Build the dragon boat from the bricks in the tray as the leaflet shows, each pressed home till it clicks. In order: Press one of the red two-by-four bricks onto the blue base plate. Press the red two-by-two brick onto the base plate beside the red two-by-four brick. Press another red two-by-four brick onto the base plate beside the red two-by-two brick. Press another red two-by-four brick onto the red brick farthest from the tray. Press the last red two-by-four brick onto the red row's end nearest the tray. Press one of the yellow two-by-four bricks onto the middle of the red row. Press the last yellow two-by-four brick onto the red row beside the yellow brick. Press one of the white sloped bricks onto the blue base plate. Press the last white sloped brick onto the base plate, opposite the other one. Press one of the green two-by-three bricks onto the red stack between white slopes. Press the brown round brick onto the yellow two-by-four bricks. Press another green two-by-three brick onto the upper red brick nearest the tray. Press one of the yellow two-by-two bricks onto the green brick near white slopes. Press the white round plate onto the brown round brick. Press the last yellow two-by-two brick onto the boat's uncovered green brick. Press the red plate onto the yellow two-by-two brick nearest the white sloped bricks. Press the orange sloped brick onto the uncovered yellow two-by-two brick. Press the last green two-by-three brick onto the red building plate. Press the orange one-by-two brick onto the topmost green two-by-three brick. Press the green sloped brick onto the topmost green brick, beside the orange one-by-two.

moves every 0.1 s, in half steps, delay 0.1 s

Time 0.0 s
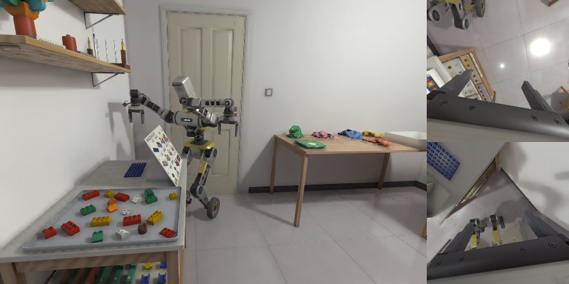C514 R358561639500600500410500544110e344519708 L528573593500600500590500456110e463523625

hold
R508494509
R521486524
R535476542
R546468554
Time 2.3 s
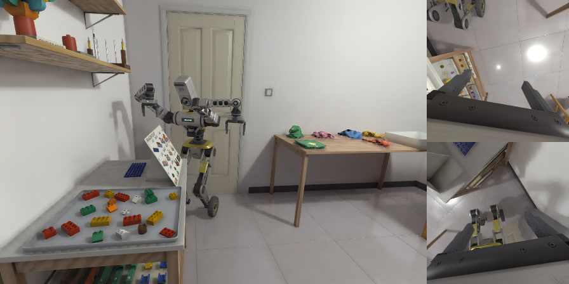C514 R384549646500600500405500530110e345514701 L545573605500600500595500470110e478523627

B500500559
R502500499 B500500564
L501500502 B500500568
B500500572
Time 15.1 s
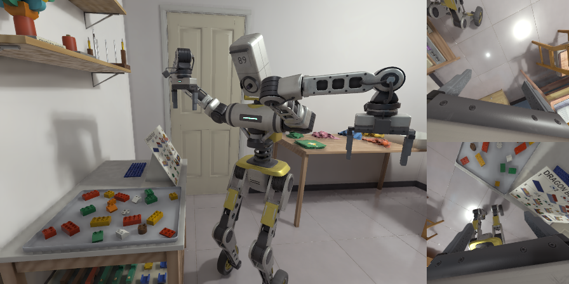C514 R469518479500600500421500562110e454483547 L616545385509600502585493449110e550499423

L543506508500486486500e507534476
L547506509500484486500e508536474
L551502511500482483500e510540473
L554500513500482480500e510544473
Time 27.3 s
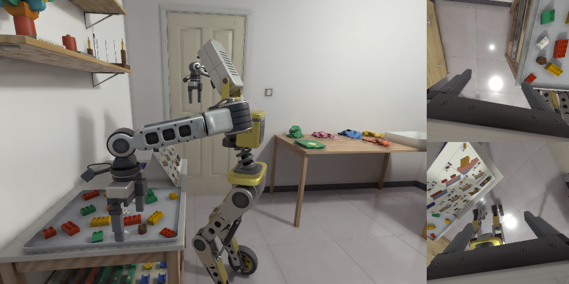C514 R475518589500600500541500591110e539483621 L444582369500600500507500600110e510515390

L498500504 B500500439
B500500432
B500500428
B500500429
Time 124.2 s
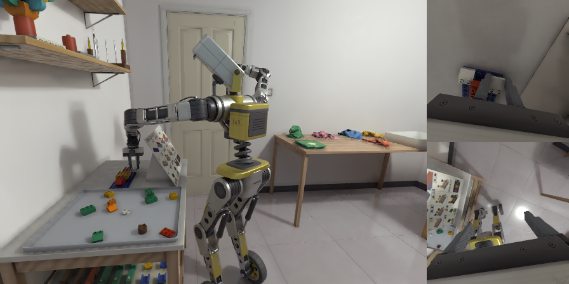C514 R515509606500600500576500566110e585473609 L383616543501600492599500514030e410531488

hold
hold
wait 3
L496504498
L494508496498500502500
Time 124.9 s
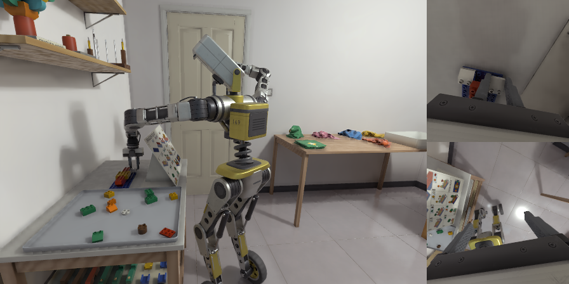C514 R515509606500600500576500566110e585473609 L383617543501600492599500515030e410531488

L496510498
L498512500500500500500
L500520498
L502526496
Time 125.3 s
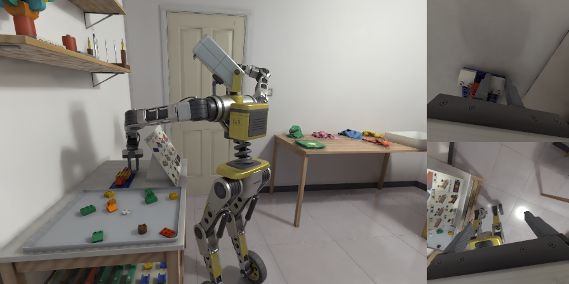C514 R515509606500600500576500566110e585473609 L382619542501600491599501515030e410533489

L504534494504500500500
L507544492510500499500
L507546492508500499500
hold
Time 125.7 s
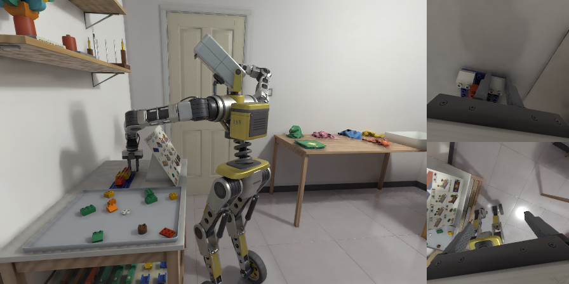C514 R516509606499600500576500566110e585473609 L382620542500600497599500515030e410533486

hold
hold
L502524496
L500506498500500500514
L500502500
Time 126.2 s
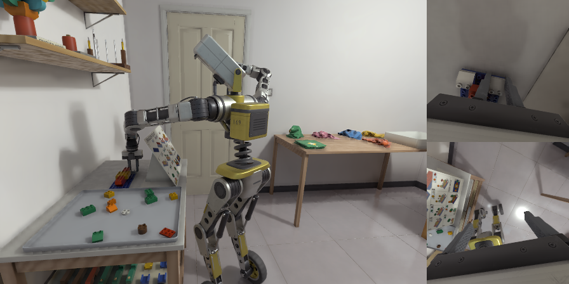C514 R516509606500600500576500565110e585473609 L382620542500600497599500514044e410533486

L500498500
hold
hold
hold
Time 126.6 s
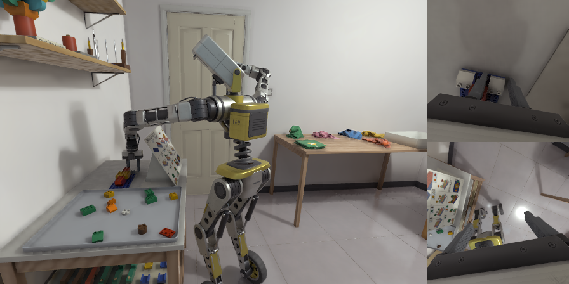C514 R515509606500600500576500566110e585473609 L382620542500600497599500515044e410533486

L500486500
L500470500
L500452502
L500446496500502500500
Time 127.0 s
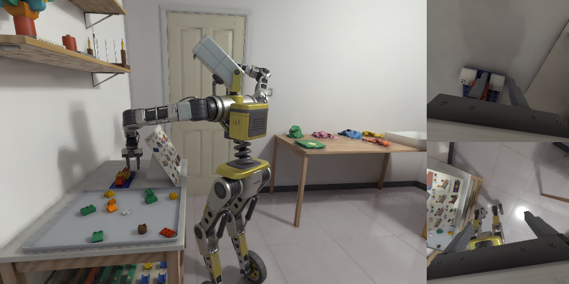C514 R515509606500600500576500566110e585473609 L382614542500600497599500515044e409530484

L498458476500506500500
L495476450500512500504
L494488419500518500500
L491492399500522498500
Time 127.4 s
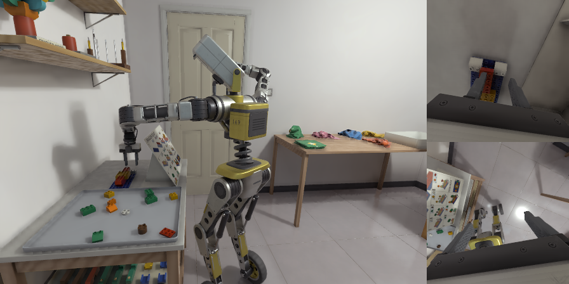C514 R515509606500600500576500566110e585473609 L381607532499600497600501506048e409526472

L492496391500526498500
L492498391500526500500
L492500389500526500500
L490500389500526498500
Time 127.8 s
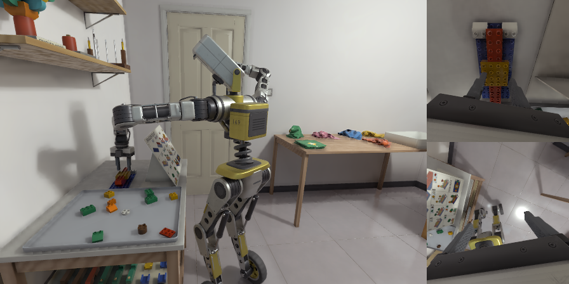C514 R515509606500600500576500566110e585473609 L379606508499600498599500487048e414524452

L490500389500526498500
L492500389500526500500
L492500389500526500500
L492500389500526498500
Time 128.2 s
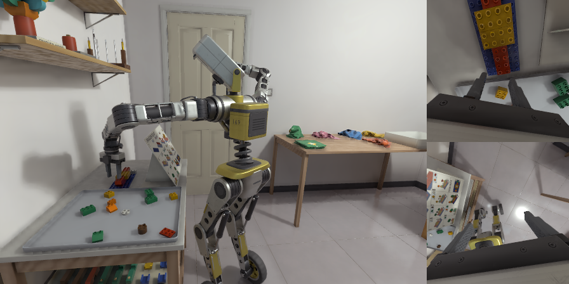C514 R515509606500600500576500566110e585473609 L377606484499600498595500468048e422521437

L490502389502526498500
L490502389502526500500
L492504389500526500500
L492506391500526500500e530496468
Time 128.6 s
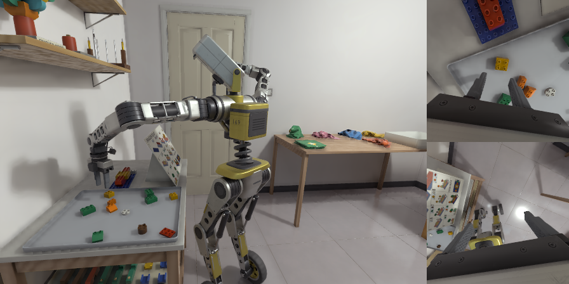C514 R515509606500600500576500566110e585473609 L375607460500600499587500450048e431519427

L491508395500524500500e526500474
L491510405500522500500e517500483
L493514429500518500500e507498492
L497518454500512500500e500500498
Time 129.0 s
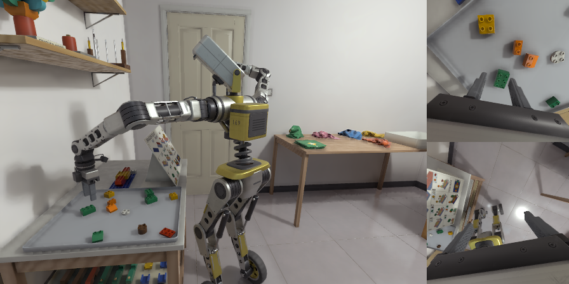C514 R515509606500600500576500566110e585473609 L374609440500600500578500437048e435519424

L498514478e496502502
L498510494e496502502
Le496500502
hold
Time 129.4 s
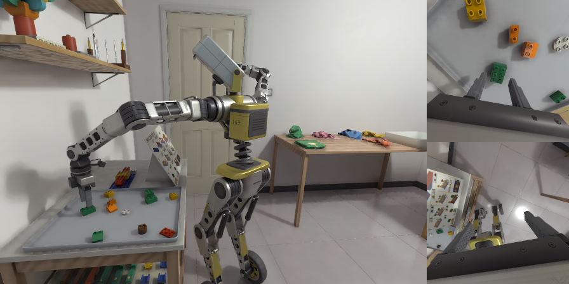C514 R515509606500600500576500566110e585473609 L373611437500600500576500435048e434519424

hold
hold
L502514500
L502528502
L500534502
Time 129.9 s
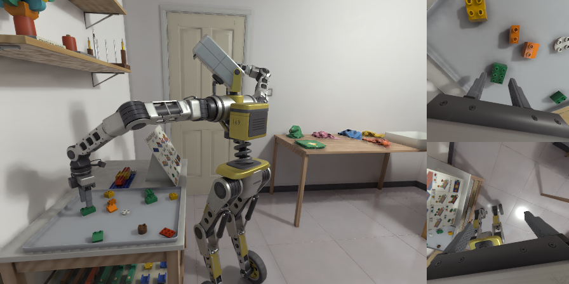C514 R515509606500600500576500566110e585473609 L374613437500600500576500435048e433519425

L500532500
L500524500
L500514500
L500506500
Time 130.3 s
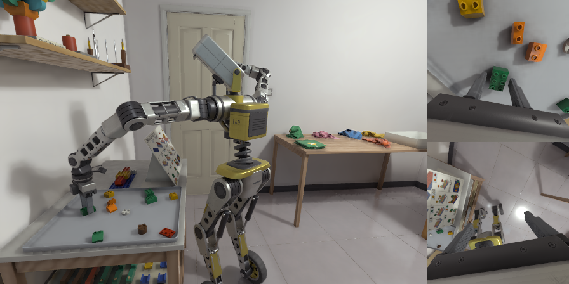C514 R515509606500600500576500566110e585473609 L374619438500600500576500435048e430520428

L500502500
hold
L500500500500500500460
L500500500500500500460
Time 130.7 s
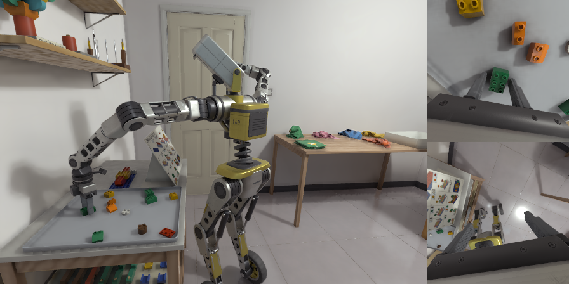C514 R515509606500600500576500566110e585473609 L374620438500600500576500435036e430520428

L500500500500500500463
hold
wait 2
L500488500
L500474502
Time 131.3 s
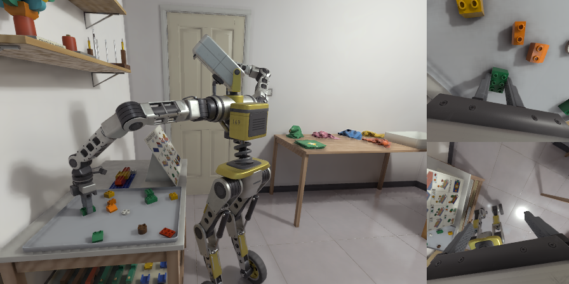C514 R515509606500600500576500566110e585473609 L374618438500600500576500435030e430520427

L501460516500496500500
L502452534500492500500
L502454562500484500500
L500460584500478500500
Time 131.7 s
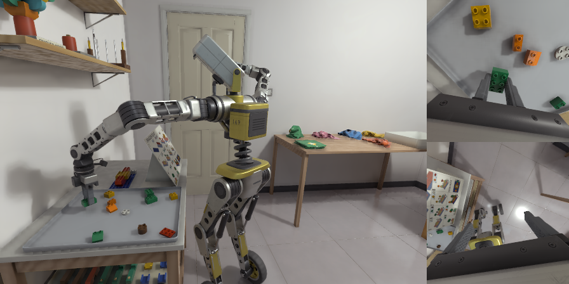C514 R515509606500600500576500566110e585473609 L374609445499600500580500441030e433518425

L501470598500476500500
L503478602500474500500
L503486604500472500500
L501490604500472500500
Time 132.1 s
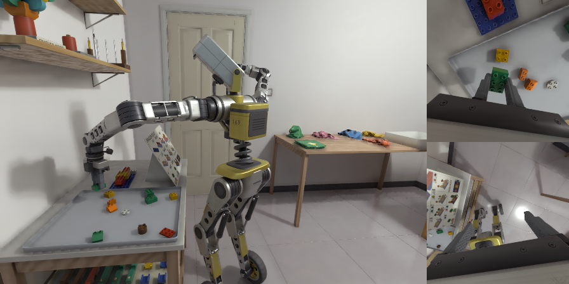C514 R515509606500600500576500566110e585473609 L374604467499600499590500457030e429519429

L501492604502474500500
L503494604502474500500
L503494604500472500500
Re502500500 L503496604500472500500e460504563
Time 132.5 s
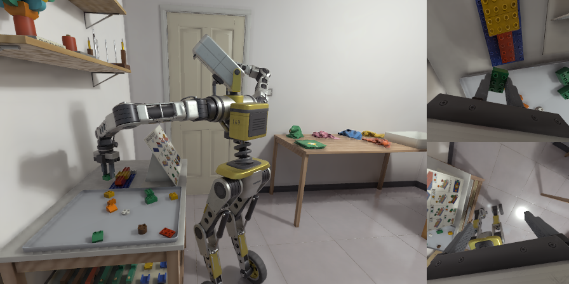C514 R515509606500600500576500566110e585473609 L375603489500600499597500476030e420522440

L501498604500472500500
L501498604500472500500
L505504605500472500500
L503504602502474500500
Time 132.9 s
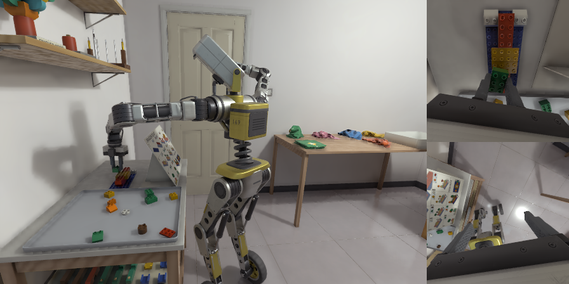C514 R515509606500600500576500566110e585473609 L375603512500600499600500497030e413523456

L501506594502476500500
L502508584500478500500
L502514560500484500500
L499518536500490502500
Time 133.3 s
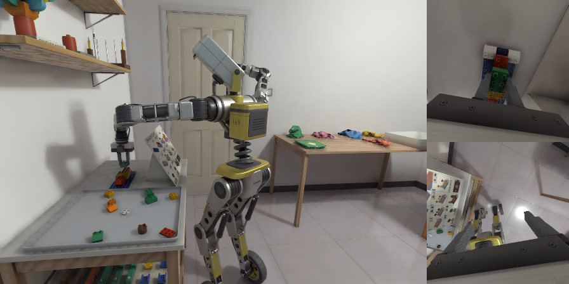C514 R515509606500600500576500566110e585473609 L376605530500600499599500512030e409525471

L499514516
L500508504
hold
hold
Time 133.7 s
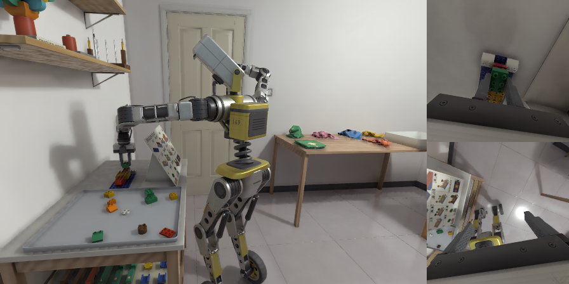C514 R515509606500600500576500566110e585473609 L376607532499600499599501514030e409526474

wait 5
L500504500
L500508502
L500512502
L500512500
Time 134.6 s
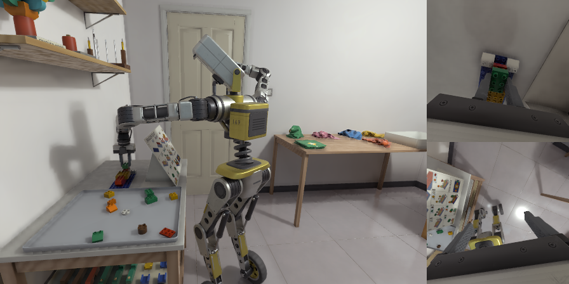C514 R515509606500600500576500566110e585473609 L376608532499600499599501514030e409527474

L500518498500500498500
L502526498
L504536496498500498500
L504544494
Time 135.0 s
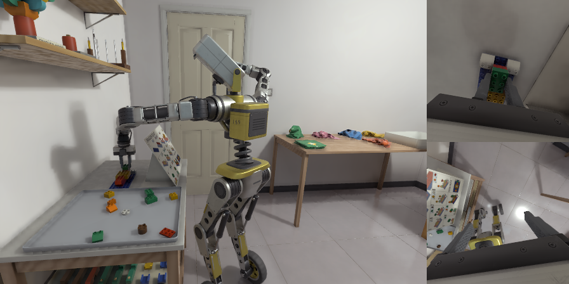C514 R516509606500600500576500566110e585473609 L376610532500600500599500514030e409528475

L505548492
hold
hold
hold
L502524496
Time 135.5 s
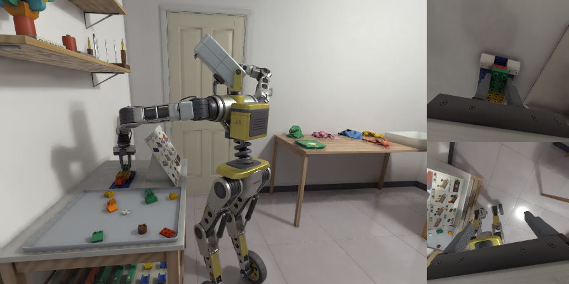C514 R517509606499600500576500566110e585473609 L376610532500600500599500514030e409528475

L500506498500500498514
L500502500
L500498502500500500500
hold
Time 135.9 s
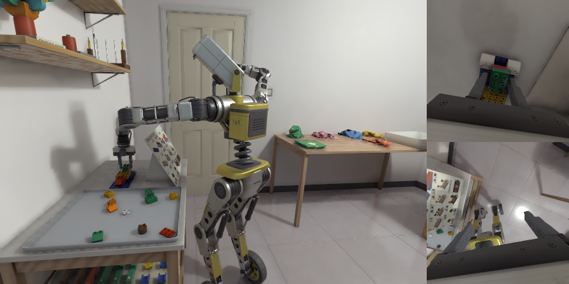C514 R515509606500600500576500565110e585473609 L375610532500600500599500514044e409528475

hold
hold
hold
hold
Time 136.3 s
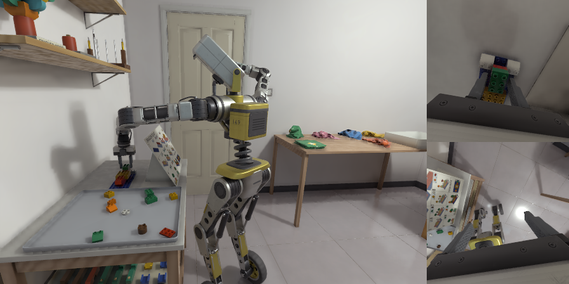C514 R515509606500600500576500566110e585473609 L375610532500600500599500514044e409528475

L500492500
L500484500
L500474500
L500468500
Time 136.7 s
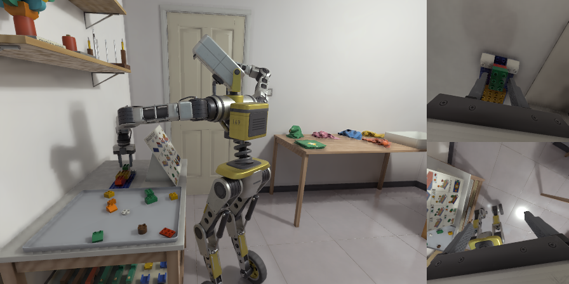C514 R515509606500600500576500566110e585473609 L376607532500600500599500514044e409527474

L500470500
L500480500
L500490500
hold
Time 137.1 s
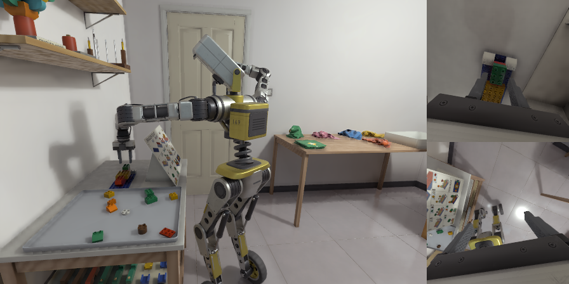C514 R515509606500600500576500566110e585473609 L376602532500600500599500514044e409525472

hold
hold
B500500505
L500500500 B500500518
L500500498 B500500535
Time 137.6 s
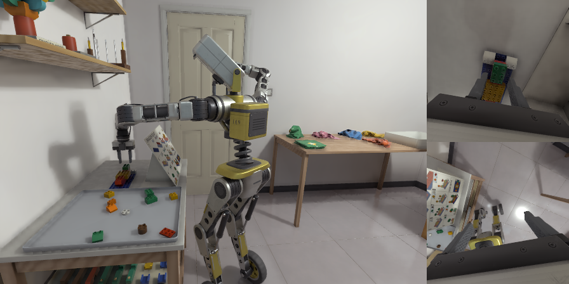C514 R513509606500600500574500567110e583473610 L375602529500600500599500516044e410525470

R498500498 L498500496 B500500550
B500500560
R498500500 B500500562
R498500500 B500500556
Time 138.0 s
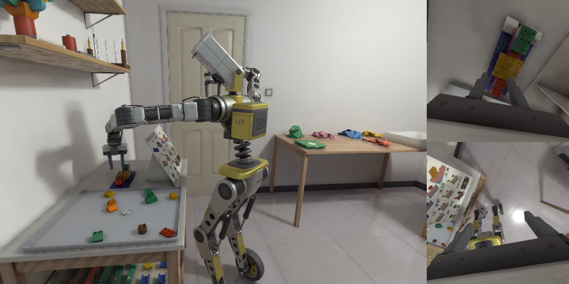C514 R497509601500600500562500579110e565473617 L374602502500600500594500533044e418525449

B500500545
B500500528
R502500501
R503502503 L501500504
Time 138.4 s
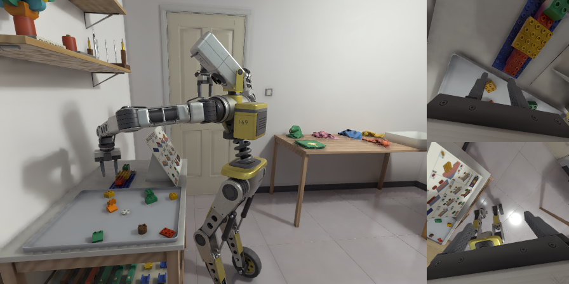C514 R488509597500600500554500584110e554473619 L375602487500600500591500541044e424525439

hold
hold
hold
L501488498
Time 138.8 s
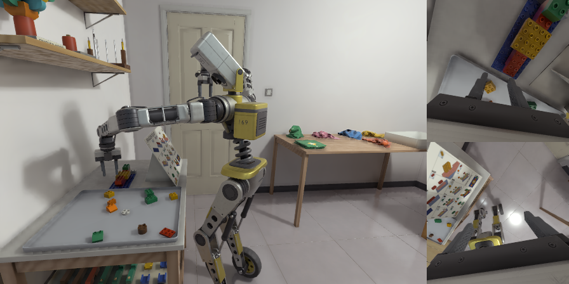C514 R489509597500600500555500584110e555473619 L375602488500600500591500541044e424525440

L504478495
L518476479
L535482457
L552488434
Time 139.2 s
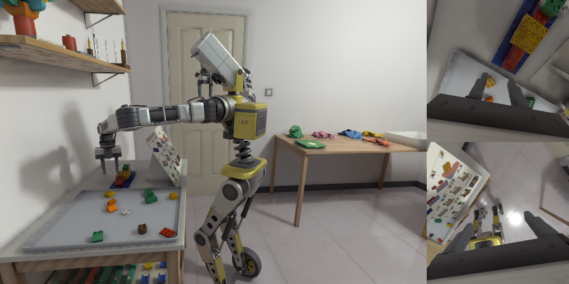C514 R489509597500600500555500584110e555473620 L379597483500600500591500541044e427523433

L565494421500500500504
L569496415
L569498415501502498500
L569500415
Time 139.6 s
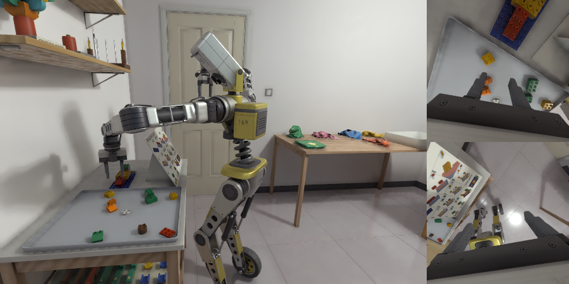C514 R489509597500600500555500584110e555473620 L393596465500600500591500541048e440521414

L569500415
L569502415
L569504415e590490445
L569504415e594492451
